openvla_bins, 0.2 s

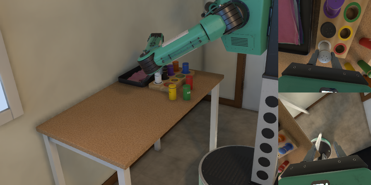R 503 -391 2077, 7 90 43, 82 -30 48, 61. L 117 -131 1830, 7 90 43, 81 20 -55, 42. Base. Camera 779, -8 -90 -43

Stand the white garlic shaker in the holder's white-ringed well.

128 128 128 128 128 128 142 128 132 130 128 128 128 85 128 128 128
